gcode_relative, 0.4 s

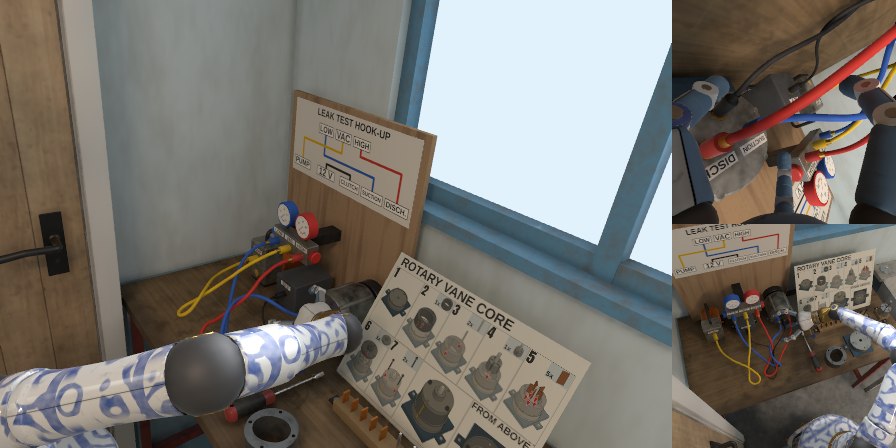R 639 -39 888, 42 76 -49, -24 61 75, 116, tips 0 -66 147, 57 33 147, -57 33 147. Base. Camera -35 -638 1536, 72 56 -41, 65 -75 10

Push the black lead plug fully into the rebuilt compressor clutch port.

G91 G1 X2.6 Y7.7 Z-0.5 A0.0 B0.0 C0.0 S116.0
